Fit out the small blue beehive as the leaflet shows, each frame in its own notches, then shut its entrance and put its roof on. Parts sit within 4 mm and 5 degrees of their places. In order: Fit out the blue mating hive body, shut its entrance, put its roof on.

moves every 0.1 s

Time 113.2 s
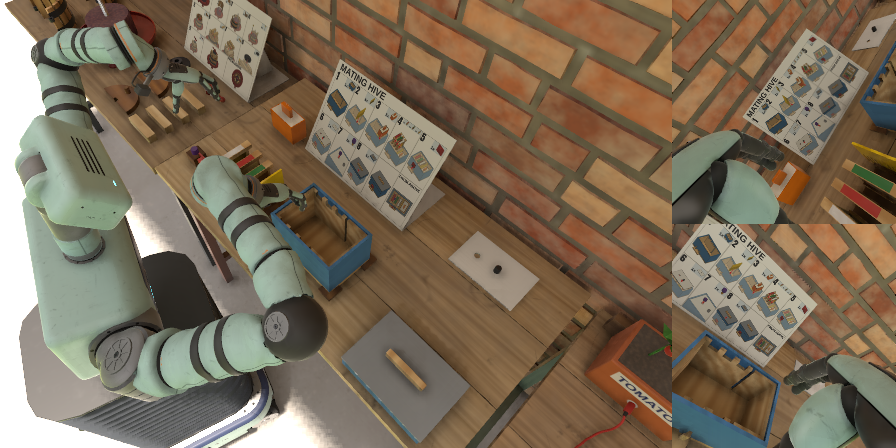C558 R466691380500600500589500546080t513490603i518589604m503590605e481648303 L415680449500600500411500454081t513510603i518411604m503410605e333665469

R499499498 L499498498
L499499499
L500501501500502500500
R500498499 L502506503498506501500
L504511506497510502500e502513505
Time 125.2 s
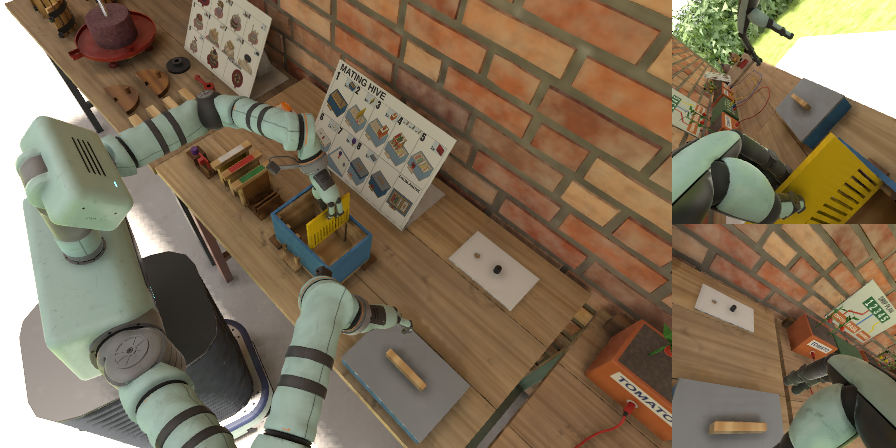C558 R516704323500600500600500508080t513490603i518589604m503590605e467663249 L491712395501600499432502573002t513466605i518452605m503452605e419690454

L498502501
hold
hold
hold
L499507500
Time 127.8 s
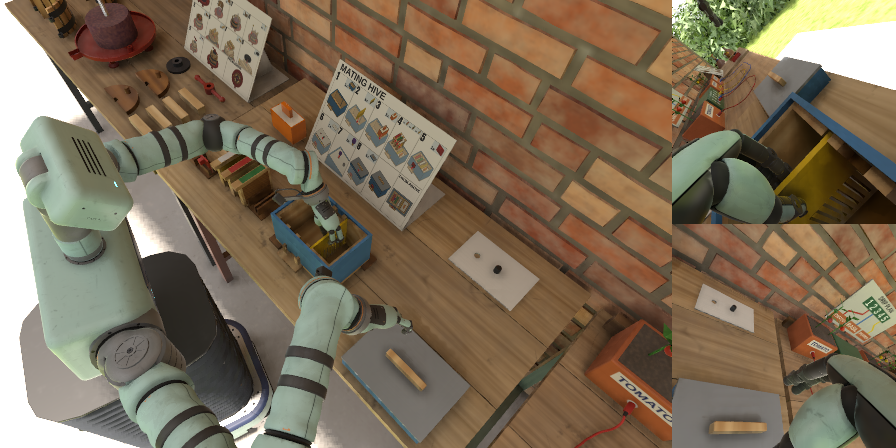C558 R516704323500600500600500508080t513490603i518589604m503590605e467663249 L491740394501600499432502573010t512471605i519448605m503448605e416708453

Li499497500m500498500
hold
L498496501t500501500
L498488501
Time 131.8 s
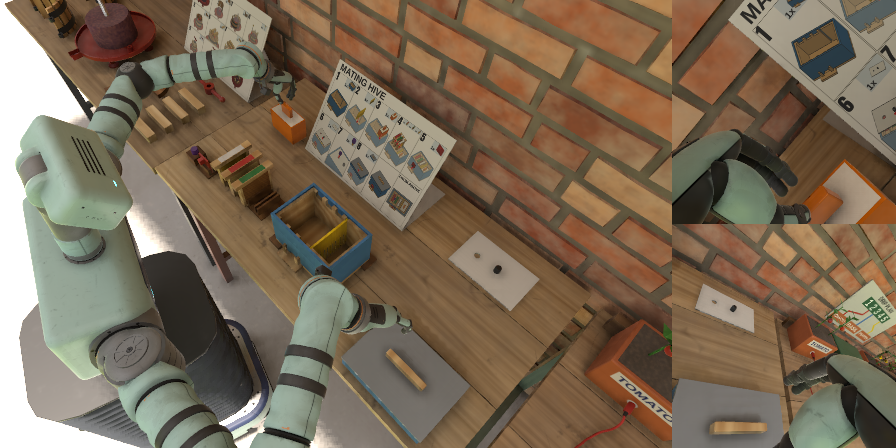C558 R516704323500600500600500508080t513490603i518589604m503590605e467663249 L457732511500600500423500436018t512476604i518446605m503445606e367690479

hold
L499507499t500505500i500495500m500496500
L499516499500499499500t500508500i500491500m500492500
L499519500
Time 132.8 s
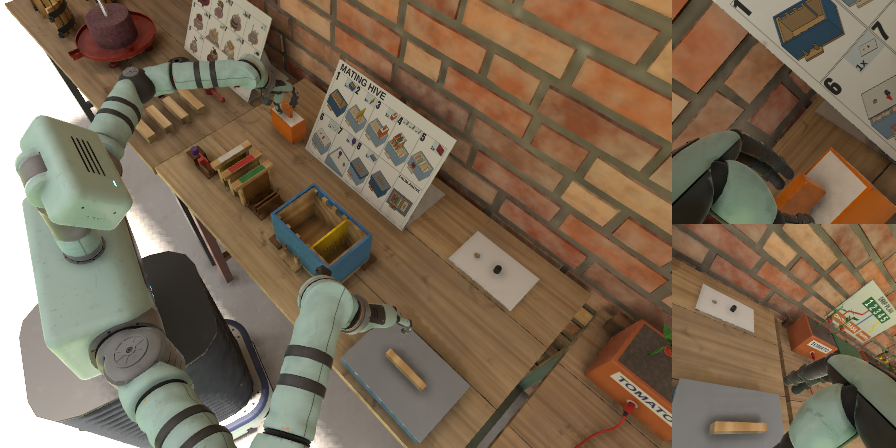C558 R516704323500600500600500508080t513490603i518589604m503590605e467663249 L457740511500600500424501435034t512484604i518437606m503437606e366694479

hold
L498498500
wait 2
L499498499
hold
Lt501493500i500506500m500505499
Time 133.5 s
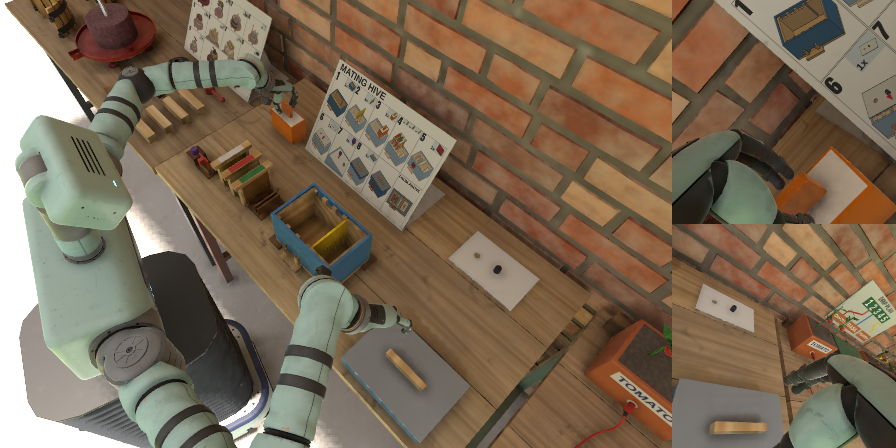C558 R516704323500600500600500508080t513490603i518589604m503590605e467663249 L457740511500600500424501435034t512484604i518437606m503437606e366693479

Lt501491501i501505501m500505502
Lt501490500i501505500m500506500
Lt501489499i501506500m500507499
Lt502487498i500506500m500508498
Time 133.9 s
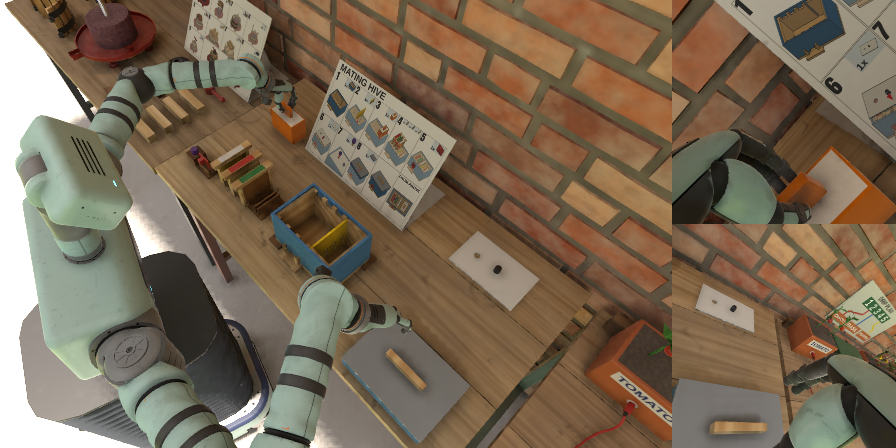C558 R516704323500600500600500508080t513490603i518589604m503590605e467663249 L457740511500600500424501435017t514473605i519444606m503444606e366693479

Lt502488498i500506500m500508499
Lt502488497i499507498m500507498
Lt501486496i499509498m501508498
Lt501484494i499509497m501508497
Lt500484494
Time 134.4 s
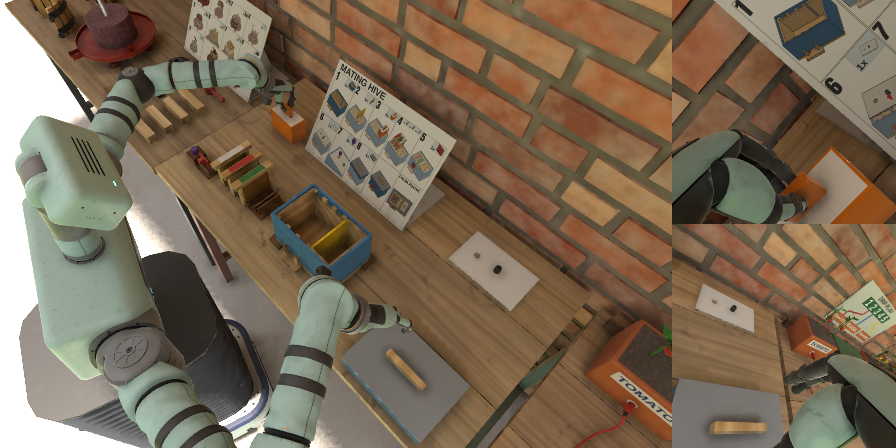C558 R516704323500600500600500508080t513490603i518589604m503590605e467663249 L457740511500600500424501435007t514468605i518448606m503448606e366693479

Lt500483494
hold
Lm500508497
L499497499
L499487499500502500500
L500473499500505500500
L500459497500509500500
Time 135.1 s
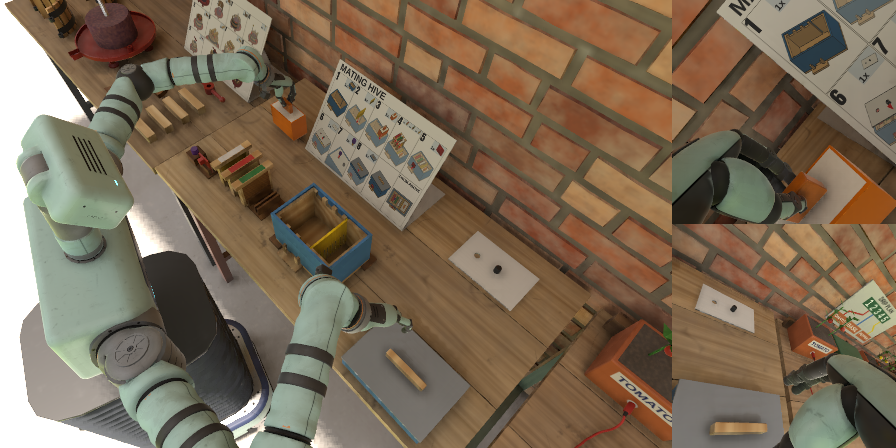C558 R516704323500600500600500508080t513490603i518589604m503590605e467663249 L457733511500600500420500440007t514467605i518448606m503448606e366691479

L500450494500512499500
L503448485500514499500
L506451476500516500500
L510460465500516500500
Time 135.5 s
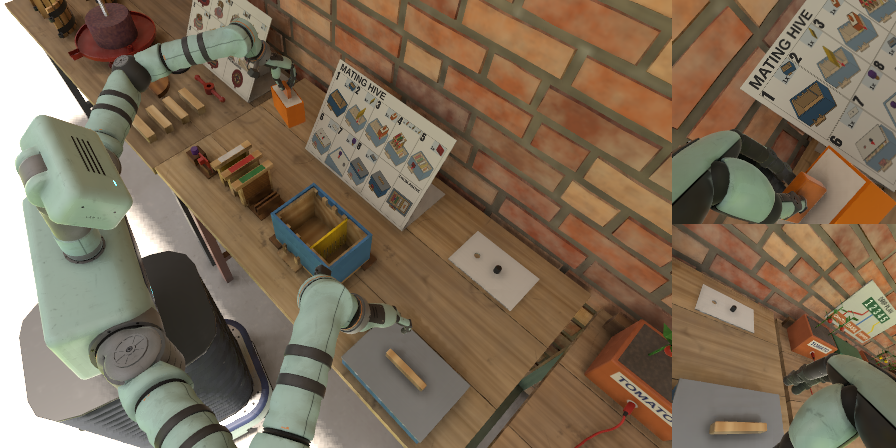C558 R516704323500600500600500508080t513490603i518589604m503590605e467663249 L459713503501600500409501459007t514467605i518448606m503448606e366685479

L513469457500515499500
L514477452500515499500
L514483449500516500500
L515486448500516500500
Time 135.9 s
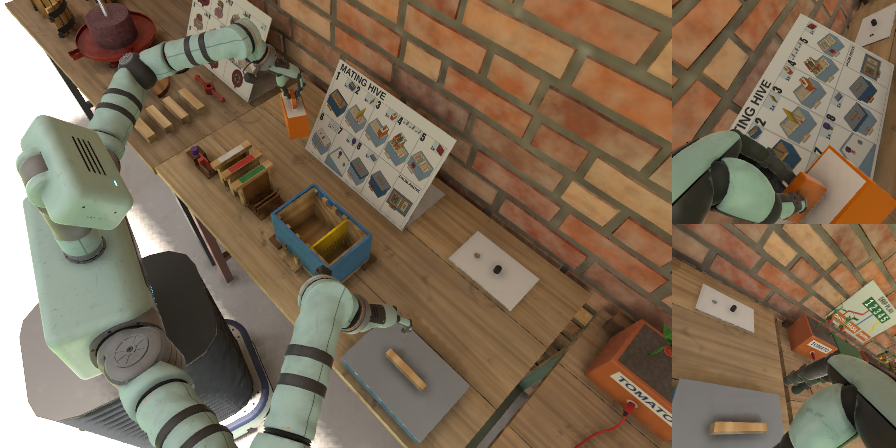C558 R516704323500600500600500508080t513490603i518589604m503590605e467663249 L466704482501600501402501482007t514467605i518448606m503448606e371682479

L515486448499515500500
L515486448499515500500
L515487449500516499500
L514488449500516499500
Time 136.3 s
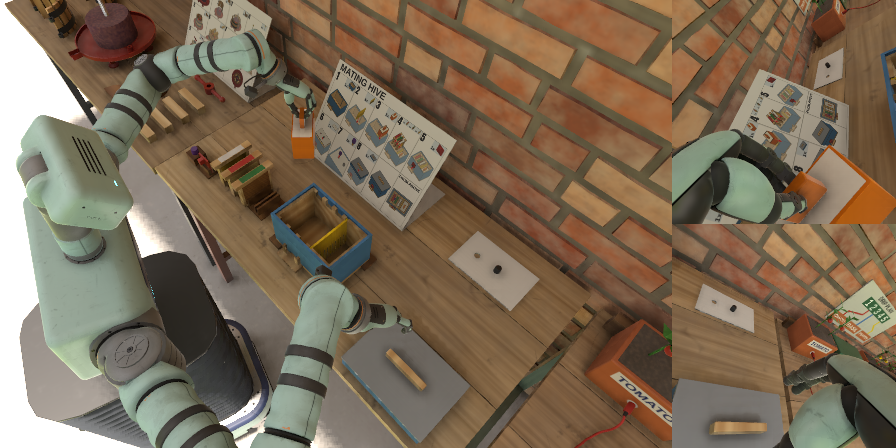C558 R516704323500600500600500508080t513490603i518589604m503590605e467663249 L474700459502600500400502506007t514467605i518448606m503448606e381682477

L514489448499515500500
L515491448499515500500
L515493448500516499500
L514495448499516499500
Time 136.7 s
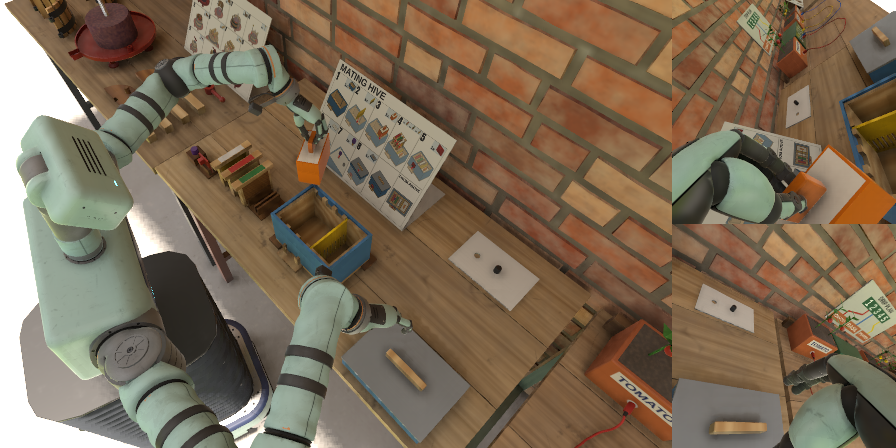C558 R516704323500600500600500508080t513490603i518589604m503590605e467663249 L481697436502600500405502530007t514467605i518448606m503448606e395682472

L514496449499515499500
L515497449500515499500
L515497448500515499500
L514497449499515499500
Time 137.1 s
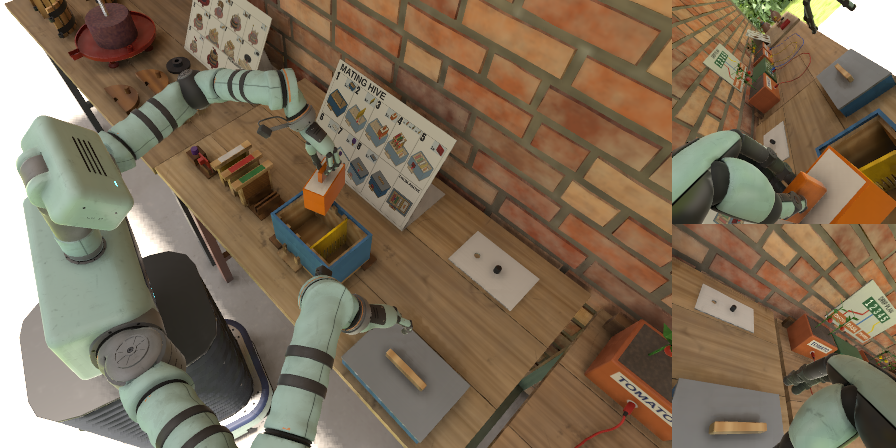C558 R516704323500600500600500508080t513490603i518589604m503590605e467663249 L489697413502600499414502551007t514467605i518448606m503448606e410682463

L514498450499515499500
L513501452500515499500
L511505456500514499500
L508510467499511499500
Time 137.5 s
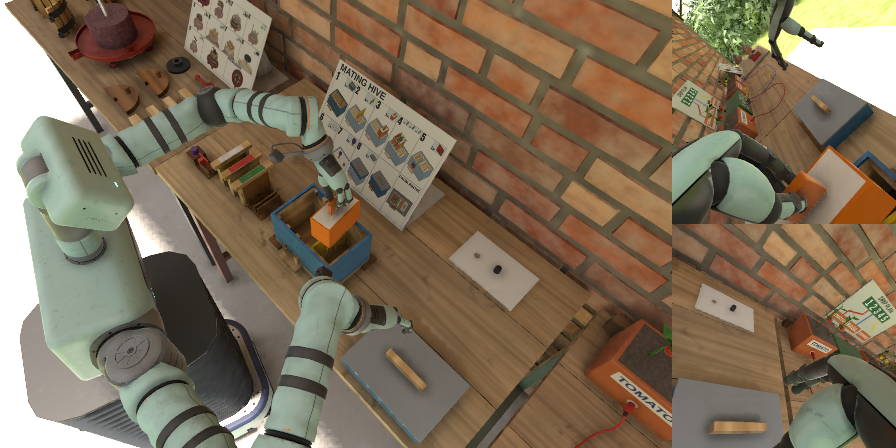C558 R516704322500600500600500508080t513490603i518589604m503590605e467663249 L496700392502600498428502569007t514467605i518448606m503448606e423683450

L505513480499508499500
L501508491500505499500
hold
hold
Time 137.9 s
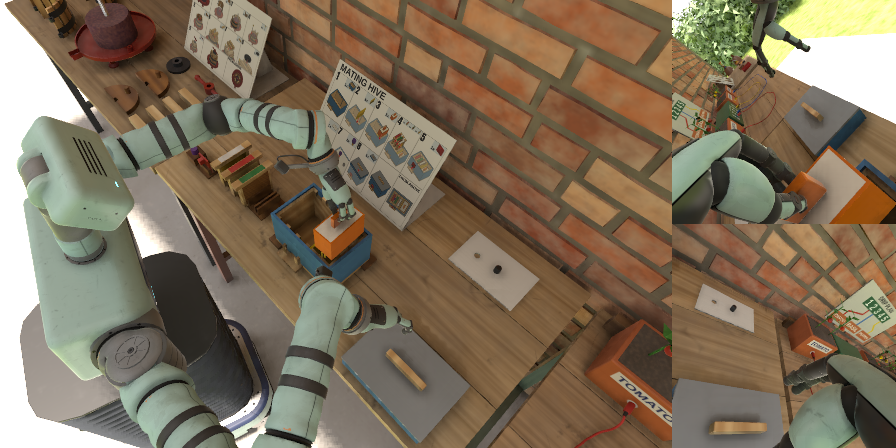C558 R516704323500600500600500508080t513490603i518589604m503590605e467663249 L497704389502600498432503573007t514467605i518448606m503448606e425686446

hold
hold
hold
L498497501
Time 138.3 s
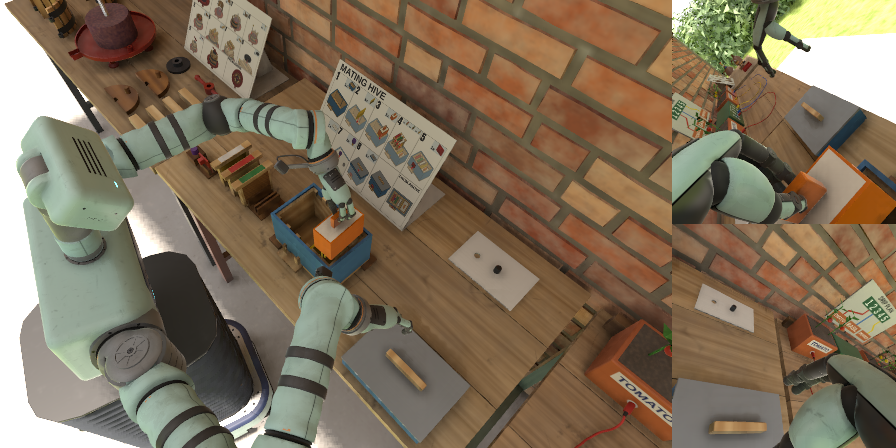C558 R516704322500600500600500508080t513490603i518589604m503590605e467663249 L497704389502600498432503573007t514467605i518448606m503448606e425686446

L498497502
hold
hold
hold
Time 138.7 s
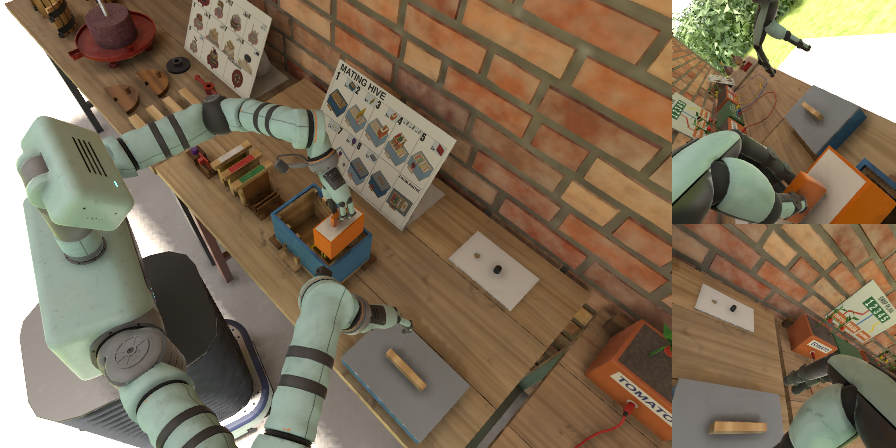C558 R516704323500600500600500508080t513490603i518589604m503590605e467663249 L497704389502600498432503573007t514467605i518448606m503448606e425686446

L497500500501502500500
L497503500502505500500
L498506500502504500500
L498507500
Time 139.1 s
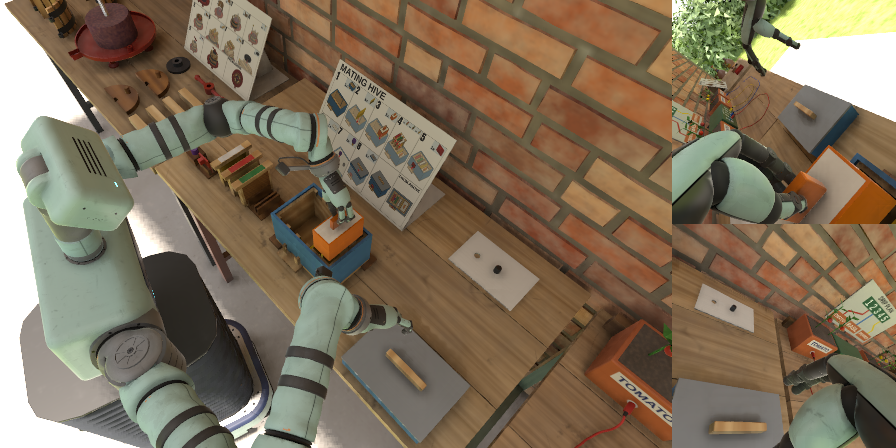C558 R516704323500600500600500508080t513490603i518589604m503590605e467663249 L497707389502600500436501577007t514467605i518448606m503448606e426688446

L498509500
L498511501
L498517501
L498522500
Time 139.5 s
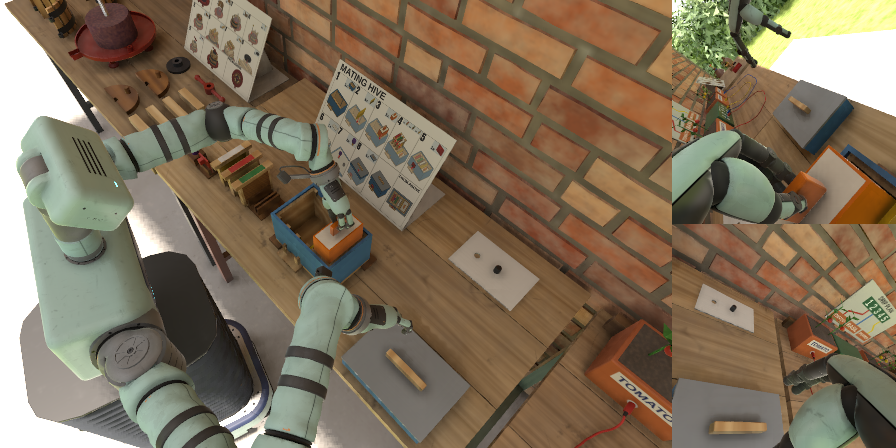C558 R516704323500600500600500508080t513490603i518589604m503590605e467663249 L497715389502600501436501576007t514467605i518448606m503448606e425692446

L498525500
L498525500
L498525500
L498525500
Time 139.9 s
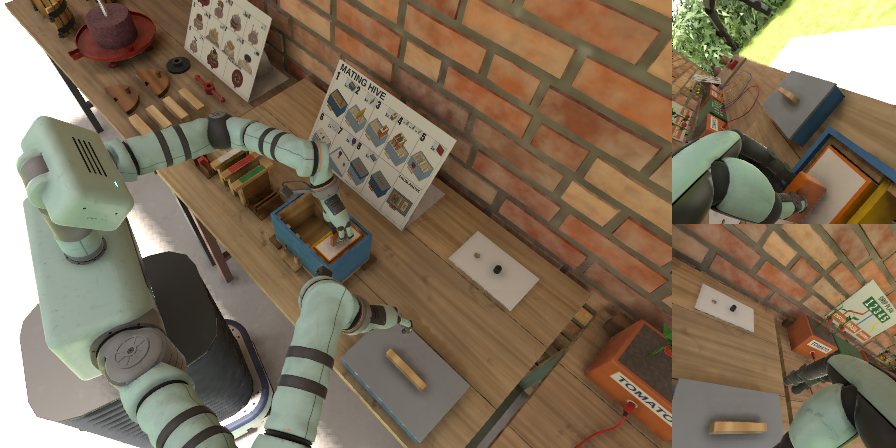C558 R516704323500600500600500508080t513490603i518589604m503590605e467663249 L497728389502600501436501577007t514467605i518448606m503448606e424700447

L498523500
L498519500
L499513500
L498507500
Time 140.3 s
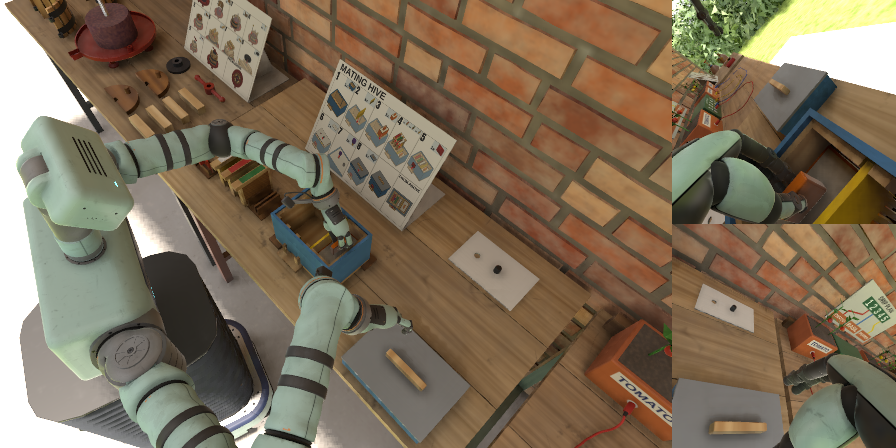C558 R516704323500600500600500508080t513490603i518589604m503590605e467663249 L497737389502600501436501577007t514467605i518448606m503448606e423706446

L498502500
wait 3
L499499500t500492498i500505499m500504499
Lt500499500i500499500m500499500
Lt500501500
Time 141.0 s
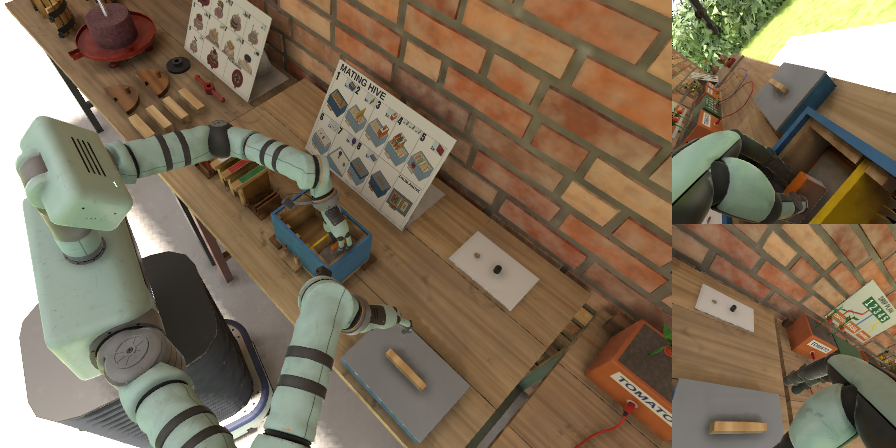C558 R516704323500600500600500508080t513490603i518589604m503590605e467663249 L497737389502600501436501577009t514469605i518447606m503448606e422707446

Lt500501500i500498500m500498500
Lt500502500i500498500m500497500
Lt500502500i500497500m500496500
Lt499508499i500496500m500492500
Lt499507499i500499500m500491500
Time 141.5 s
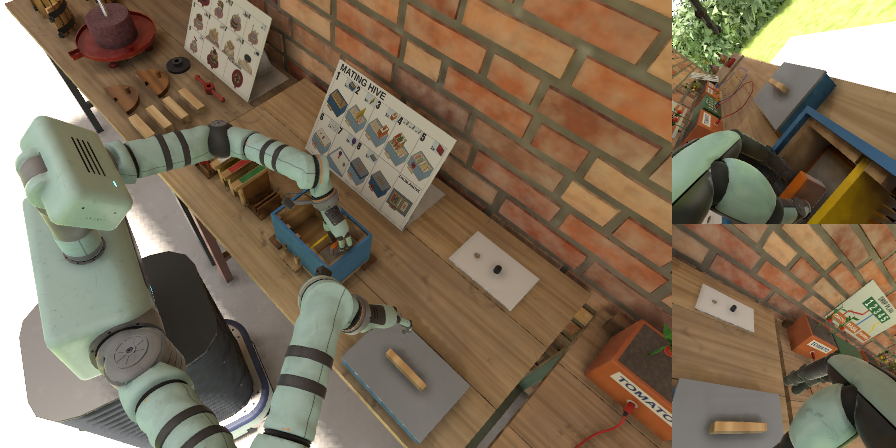C558 R516704323500600500600500508080t513490603i518589604m503590605e467663249 L497737389502600500436501576017t514474605i518443606m503447605e422707446

Lt499504499i500501499m500491500
L499499499m500491500
L499493499
L499483499t499501500m501490501
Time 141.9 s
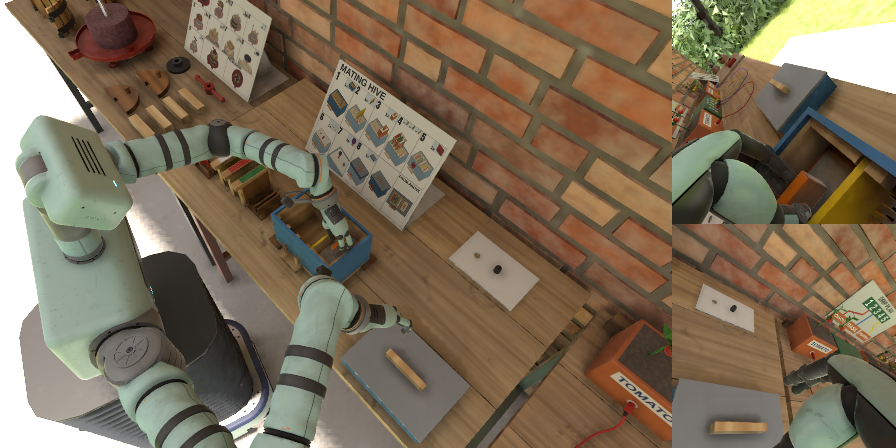C558 R516704323500600500600500508080t513490603i518589604m503590605e467663249 L496735389502600500436501576020t513476604i518444605m503442604e422707446

L498475499i500501500m501492502
L497472501m500501501
L490476509m500507500
L479482519
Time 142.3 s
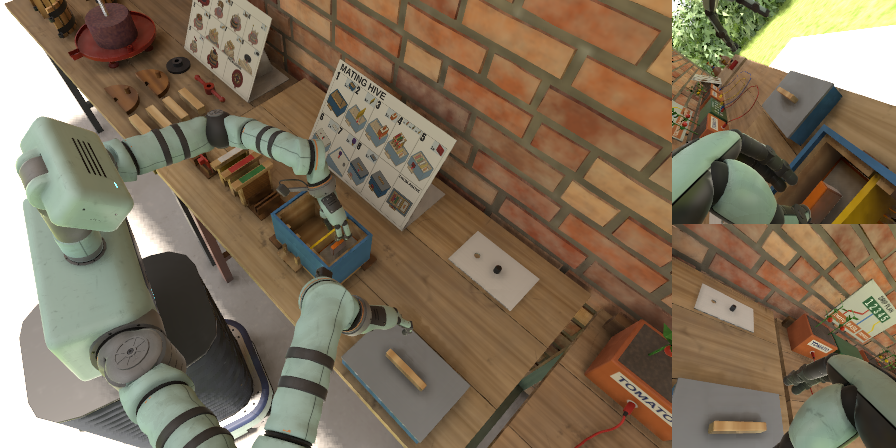C558 R516704322500600500600500508080t513490603i518589604m503590605e467663249 L494725391502600501436501576020t513476604i518445605m504442605e422700448

L471488528500499500500
L465494535
L462498537
L462500538500500502500
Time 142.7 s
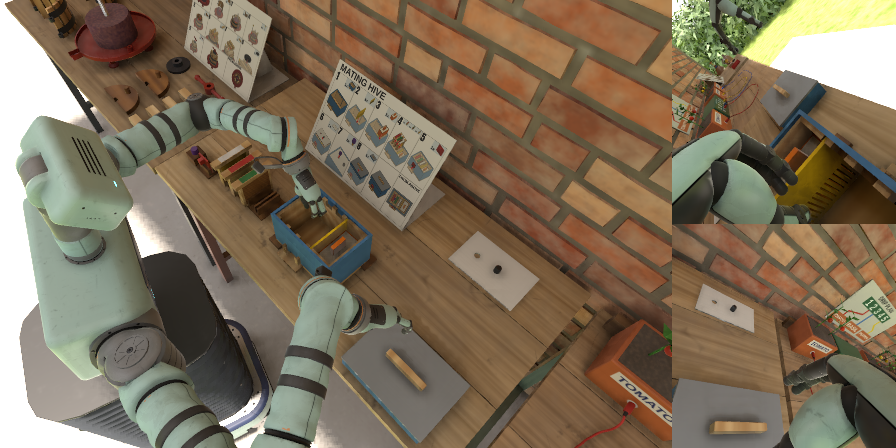C558 R516704323500600500600500508080t513490603i518589604m503590605e467663249 L479723406503600501435501576019t513476604i518445605m504444605e409700463

L462501538500499502500
L461502538e457504524
L461502538
L461502538499499502500
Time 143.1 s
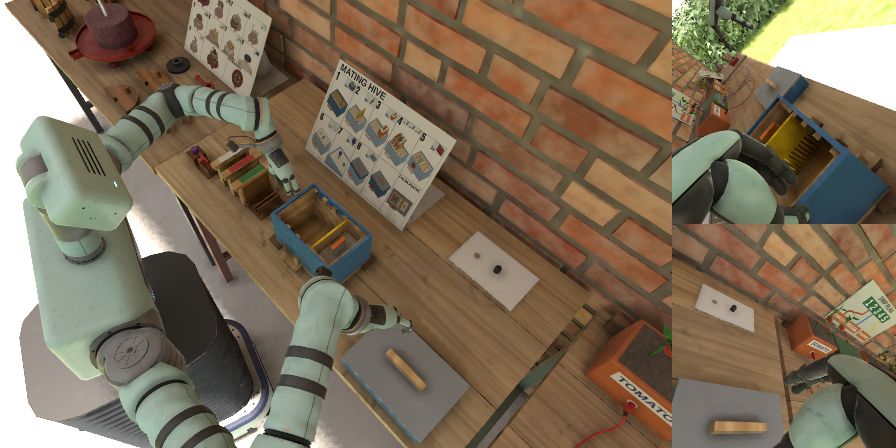C558 R516704323500600500600500508080t513490603i518589604m503590605e467663249 L462724423502600500434501575019t513476604i518445605m504444605e389701474

L461502537
L462502537
L462502538
L461502538500499501500
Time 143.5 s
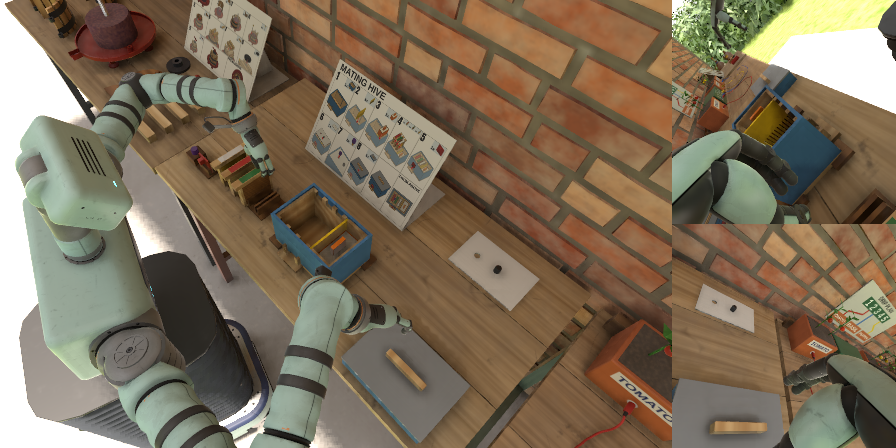C558 R516704323500600500600500508080t513490603i518589604m503590605e467663249 L445726439501600500433501574019t513476604i518445605m504444605e365697479

L463503536
L465505534500499502500
L471509528
L479513520
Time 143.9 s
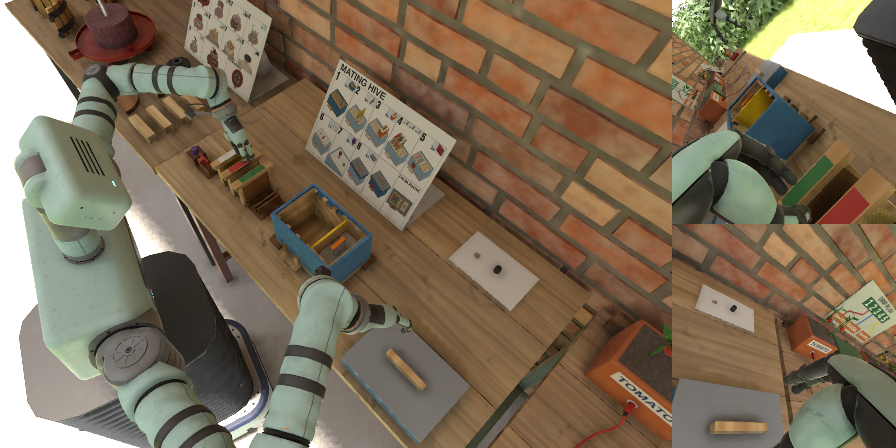C558 R516704323500600500600500508080t513490603i518589604m503590605e467663249 L431729453500600499432501573019t513476604i518445605m504444605e346691478

L488511512
L495505505
hold
hold
hold
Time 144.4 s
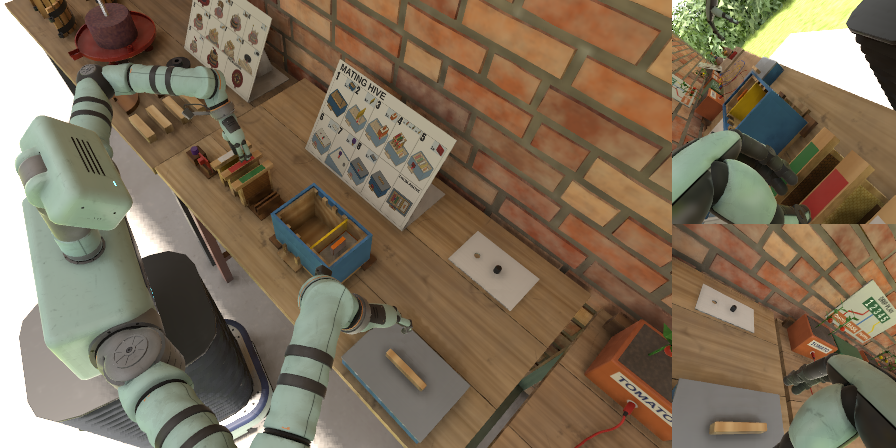C558 R516704323500600500600500508080t513490603i518589604m503590605e467663249 L429732455499600500432500573019t513476604i518445605m504444605e343690477

hold
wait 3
L499507497t500505500i500495500m499496500
L499516497
L499519498
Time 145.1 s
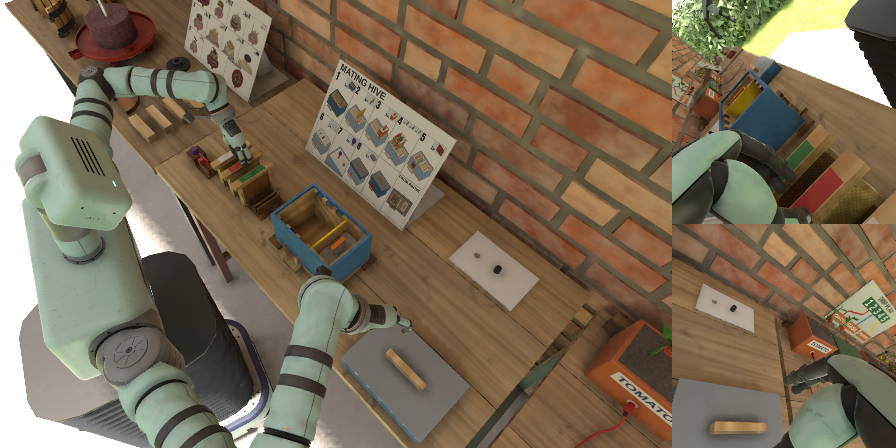C558 R516704323500600500600500508080t513490603i518589604m503590605e467663249 L429735454499600500432500573026t512480604i518441605m503442605e343692477

L499517499
L498509500
L498502499
L499499499
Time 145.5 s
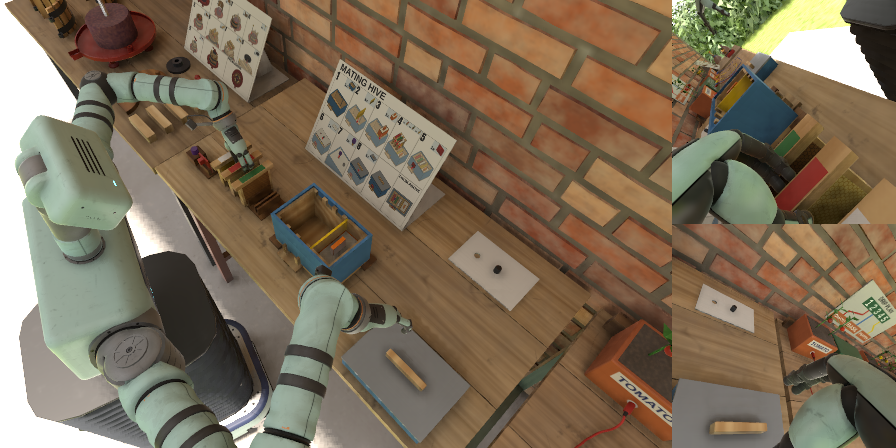C558 R516704323500600500600500508080t513490603i518589604m503590605e467663249 L429741454499600500432500573028t512481604i518440605m503440605e343695477

hold
Lt501494500i500504500m500504500
Lt500494501m500504501
L499498499500500499500t500494501m500504501
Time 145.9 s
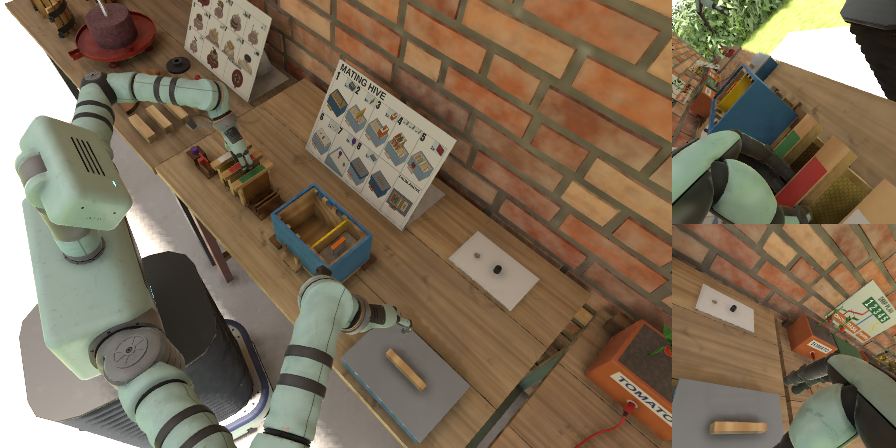C558 R516704323500600500600500508080t513490603i518589604m503590605e467663249 L429741454500600500432500573021t513477605i518443605m503443606e343695477

Lt500493500i500504500m500505500
Lt501490499m500506499
Lt500488497i501504500
Lt500487497
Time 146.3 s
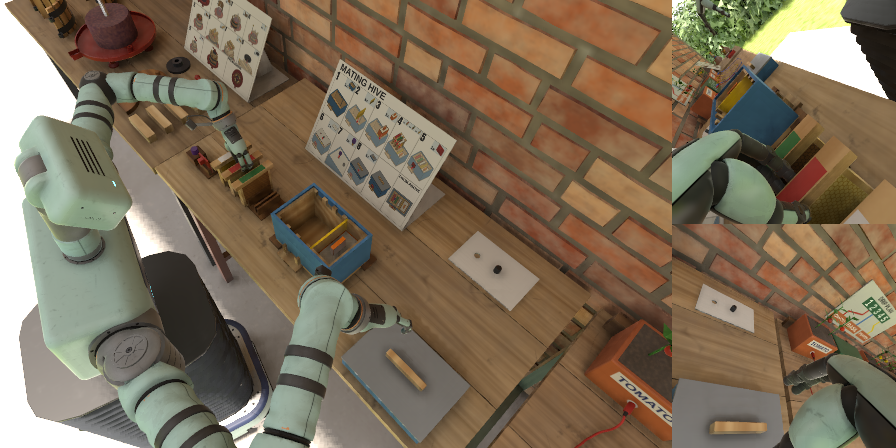C558 R516704323500600500600500508080t513490603i518589604m503590605e467663249 L429740454500600500432500573018t513475606i519444606m503445606e342695477

Lt499487497i501504500m501506498
hold
Lt498487497
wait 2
L499489500
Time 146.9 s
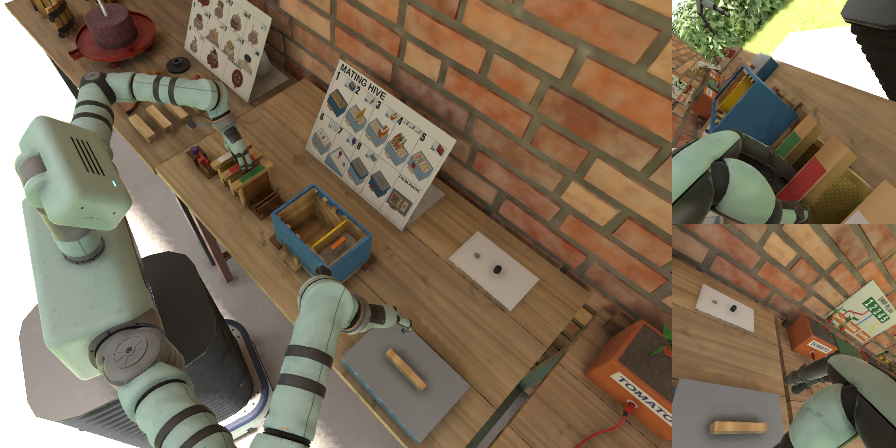C558 R516704323500600500600500508080t513490603i518589604m503590605e467663249 L429740454500600500432500573018t512474606i520444607m503444607e342695477

L499479500
L499473499
L499469498
L500461498
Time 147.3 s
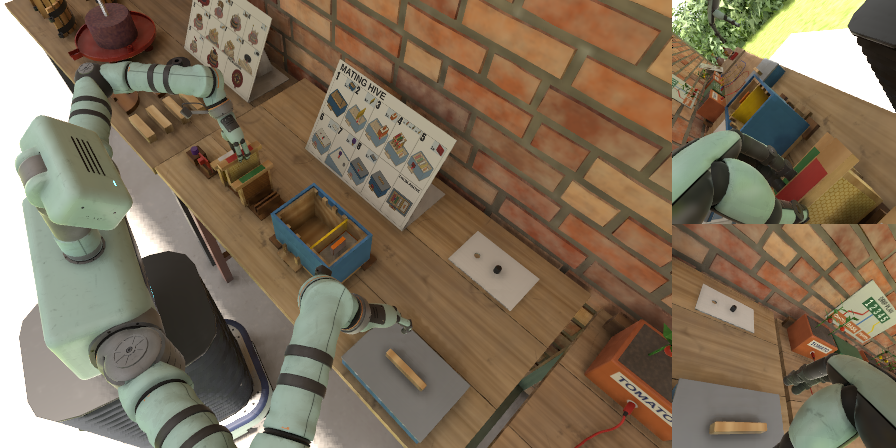C558 R516704323500600500600500508080t513490603i518589604m503590605e467663249 L429728454500600500432500573018t511474606i520444607m503444607e342689477

L501455497
L506451493
L511450488
L520456481
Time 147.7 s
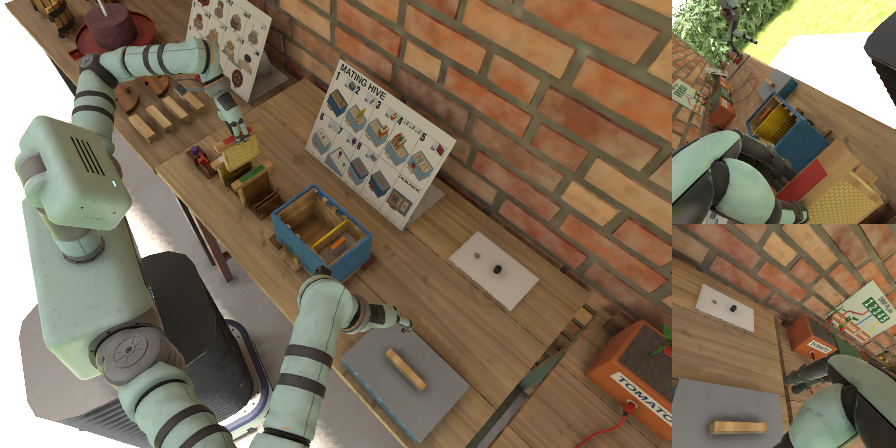C558 R516704323500600500600500508080t513490603i518589604m503590605e467663249 L433707450500600500432500573018t511474606i520444607m503443607e348682478

L528465473
L534476467
L537485464
L538493462500500499500
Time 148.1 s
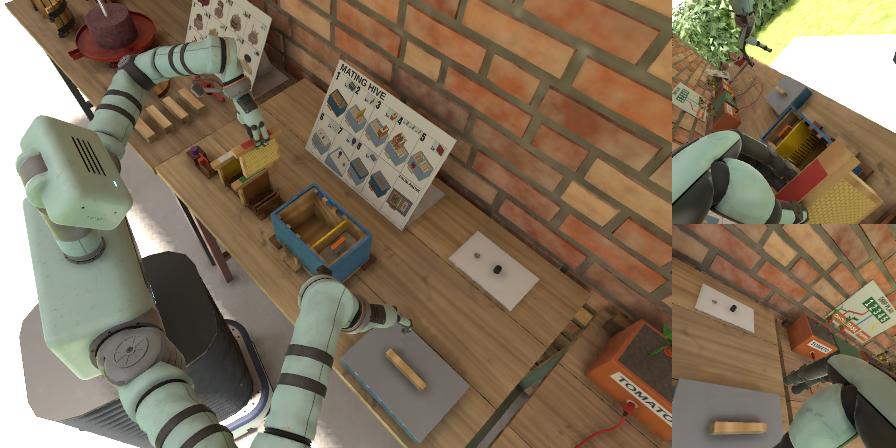C558 R516704323500600500600500508080t513490603i518589604m503590605e467663250 L449698436499600500432500573018t510474606i520444607m504443607e371684479

L538498462
L538502462
L538506463
L535512466
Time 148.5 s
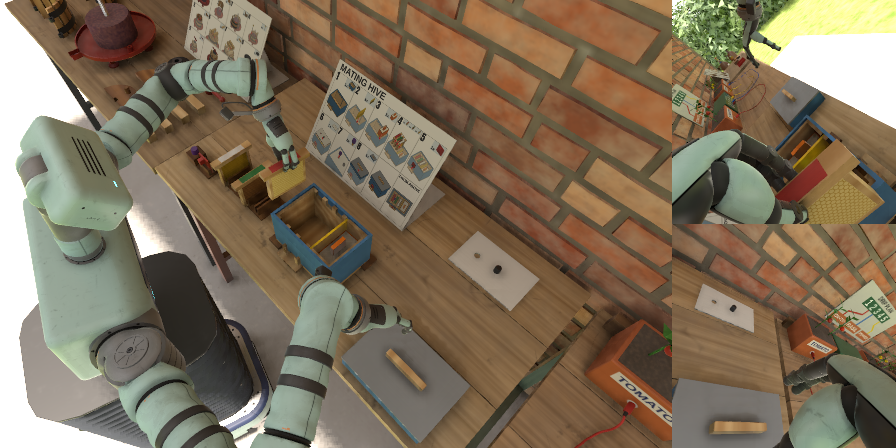C558 R516704323500600500600500508080t513490603i518589604m503590605e467663249 L467700420499600500432499573018t510474606i520444607m504443607e394685473

L530519471
L518528483
L506534494
L499537499e497531500
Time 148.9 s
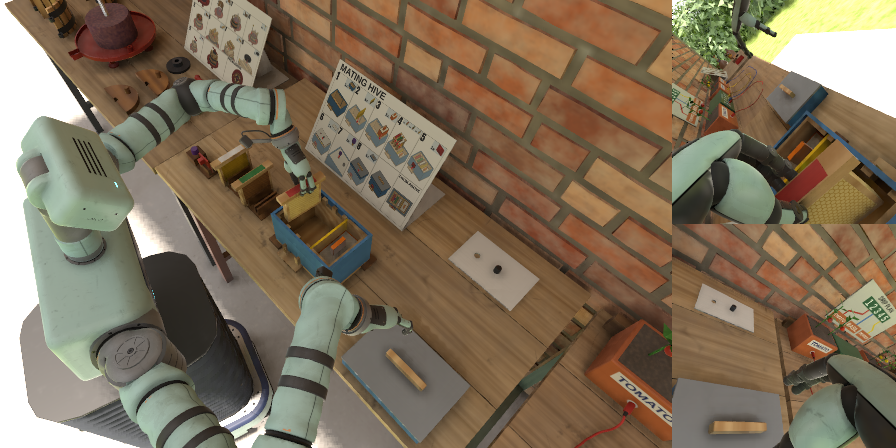C558 R516704322500600500600500508080t513490603i518589604m503590605e467663249 L474714413500600500432500573018t510474606i520444607m504443607e402692468

L498536501
L499533501
L499527500
L499515500
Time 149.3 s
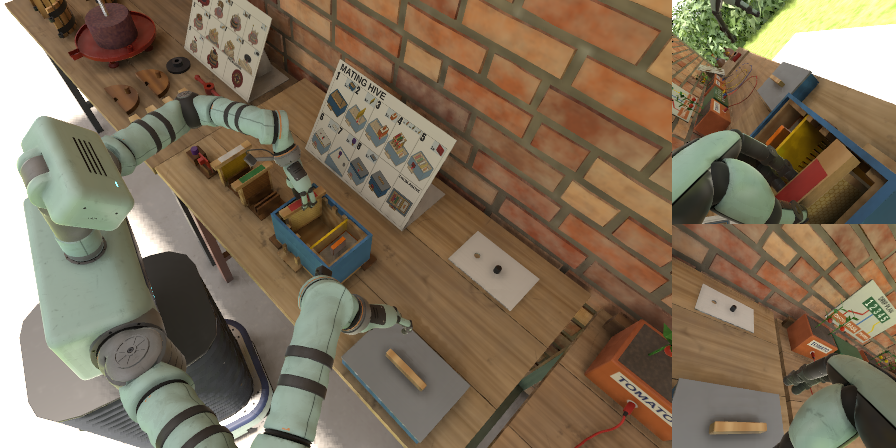C558 R516704323500600500600500508080t513490603i518589604m503590605e467663249 L474728413500600500432500573018t510474606i520444607m504443607e400703468

L499503500
L498499500
hold
hold
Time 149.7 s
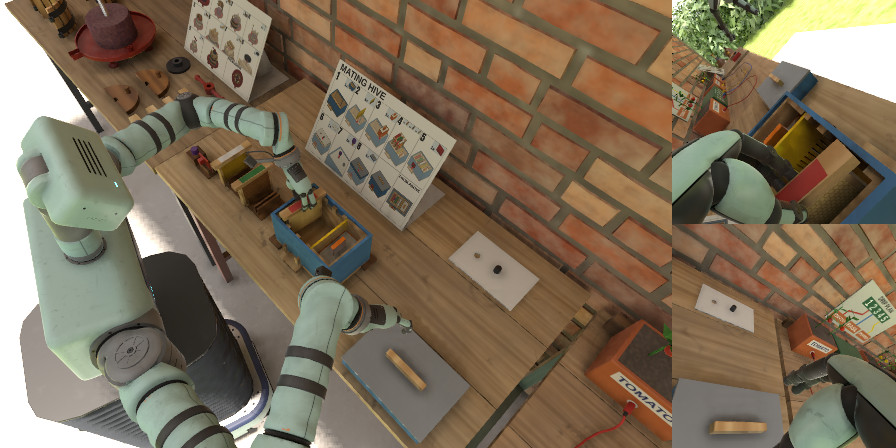C558 R516704323500600500600500508080t513490603i518589604m503590605e467663249 L474729413500600500432500573018t510474606i520444607m504443607e400704468

hold
hold
hold
hold
L498498501499498499500
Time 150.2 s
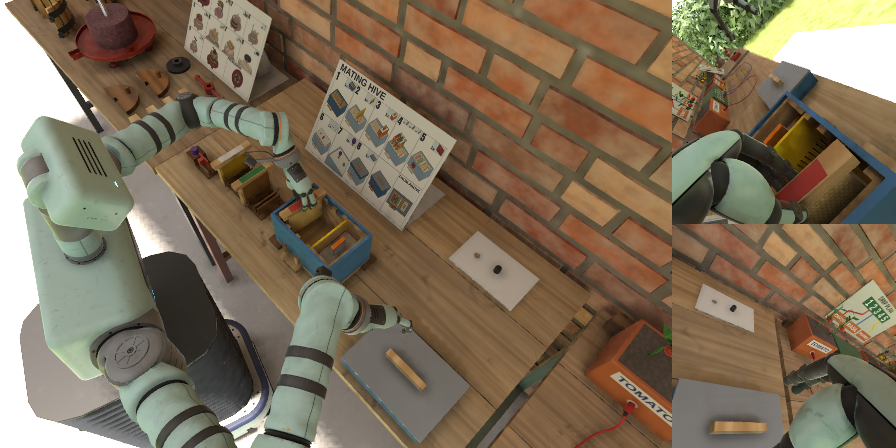C558 R516704323500600500600500508080t513490603i518589604m503590605e467663249 L474729413500600500432501573018t510474606i520444607m504443607e400704468

L496499502498494498500
L496501501498494498500
L497502500499496499500
L498502500499497500500
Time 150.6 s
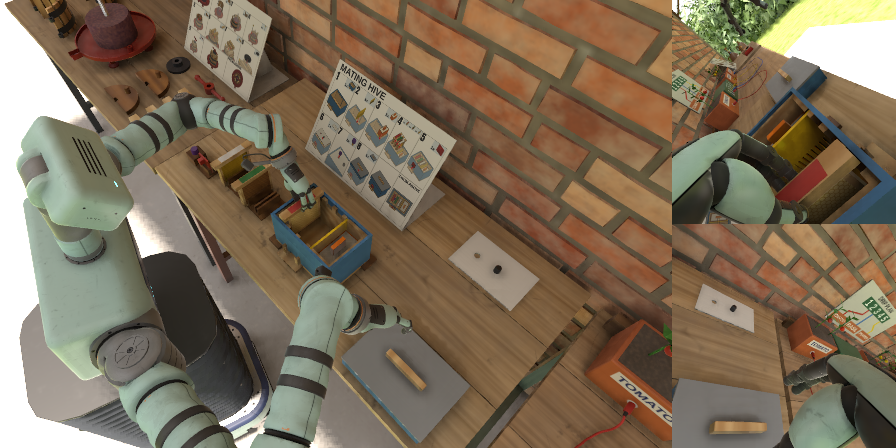C558 R516704323500600500600500508080t513490603i518589604m503590605e467663249 L473730413502600497426504567018t510474606i520444607m504443607e397705469

L499503500
L499504500
L498504500
L498503500
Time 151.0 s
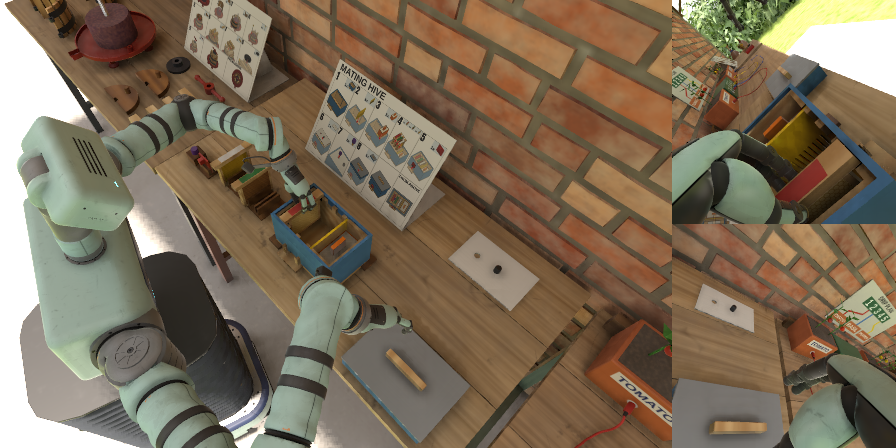C558 R516704323500600500600500508080t513490603i518589604m503590605e467663249 L473732414502600497426504567018t510474606i520444607m504443607e396707469

L499503500
L499504500
L499504500
L498503500
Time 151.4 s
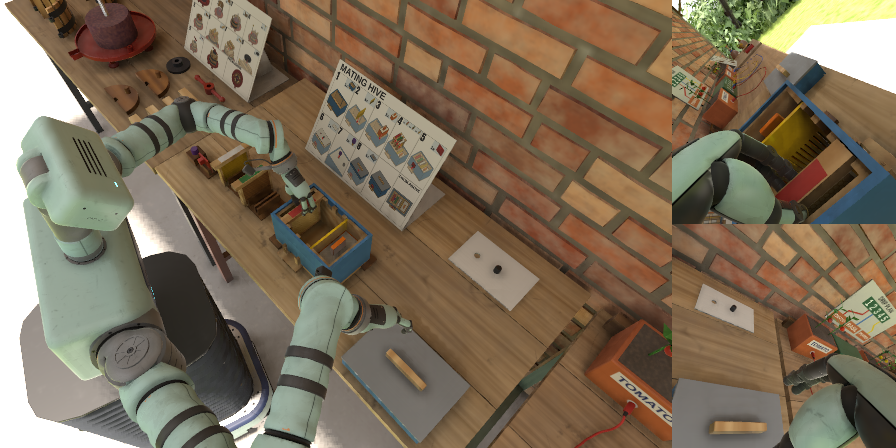C558 R516704323500600500600500508080t513490603i518589604m503590605e467663249 L473735413502600497426504567017t510474606i520444607m504443607e396708469

L498504500
L498503501
L498498501t500493498
hold
